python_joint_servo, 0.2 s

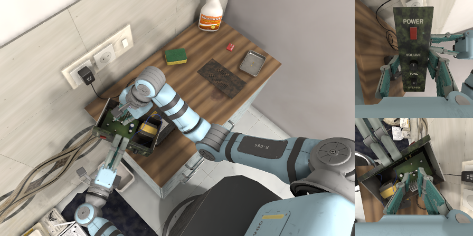R joints 43 -5 81 12 -104 107, 546 -113 222, 32 29 -90, 94 -20 27, 17. L joints 30 -5 46 86 -65 148, 518 -43 165, 36 -93 -10, -27 -21 94, 65. Torso joints 404. Camera 247 53 952, 20 -34 -92, -80 -59 4
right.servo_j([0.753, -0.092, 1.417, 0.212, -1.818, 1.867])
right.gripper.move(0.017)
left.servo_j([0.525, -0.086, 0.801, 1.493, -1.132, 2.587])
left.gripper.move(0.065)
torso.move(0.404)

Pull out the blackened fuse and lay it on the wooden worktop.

right.servo_j([0.758, -0.018, 1.450, 0.203, -1.831, 1.807])
right.gripper.move(0.010)
left.servo_j([0.521, -0.085, 0.799, 1.516, -1.137, 2.577])
left.gripper.move(0.056)
